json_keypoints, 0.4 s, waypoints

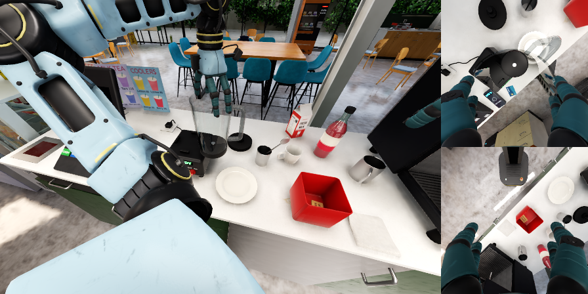R 412 13 464, 0 0 -100, 0 100 0, 112, tips 19 -66 131, 19 66 131, -19 66 131, -19 -66 131. L 287 439 361, -1 2 -100, -5 -100 -1, 112, tips 19 67 129, 19 -71 128, -19 -71 128, -19 68 129. Camera 96 74 568, 37 61 -70, 85 -52 0
{"right": {"points": [412.5, 13.2, 584.3, 412.3, -53.0, 464.5, 412.3, 78.7, 464.1], "thumb": [18.6, -65.8, 131.2], "index": [18.6, 65.7, 131.2], "middle": [-18.6, 65.7, 131.2], "ring": [-18.6, -65.7, 131.2]}, "left": {"points": [288.1, 437.1, 481.1, 283.6, 373.2, 360.1, 290.3, 504.7, 362.1], "thumb": [19.0, 67.5, 129.0], "index": [18.6, -70.5, 128.1], "middle": [-18.6, -70.9, 127.9], "ring": [-18.6, 67.8, 129.4]}}

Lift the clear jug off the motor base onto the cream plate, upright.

{"right": {"points": [411.9, 11.9, 584.3, 411.8, -54.2, 464.4, 411.7, 77.5, 464.1]}, "left": {"points": [326.8, 349.2, 451.5, 323.2, 286.1, 331.3, 329.9, 413.0, 331.7], "thumb": [18.4, 38.0, 134.5], "index": [18.6, -20.4, 133.1], "middle": [-18.6, -22.3, 133.7], "ring": [-18.6, 19.2, 134.0]}}
